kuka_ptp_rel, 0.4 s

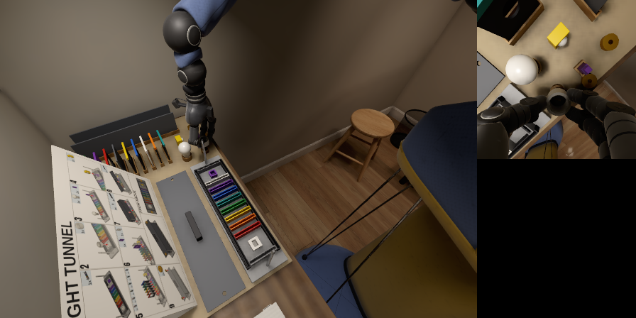R joints 99 67 -122 115 -66 -8 -108, 600 -477 79, 1 0 -100, -45 -89 0, 26, tips 0 -24 176, 15 24 178, -15 24 178. Torso joints 843. Base. Camera 549 94 663, -9 -62 -78, -99 13 1

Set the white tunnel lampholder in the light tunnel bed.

PTP_REL {A1 7.84, A2 0.18, A3 2.88, A4 6.92, A5 -8.28, A6 5.02, A7 10.03}
GRIP(11.3)
SET_torso({t1 -3.9})
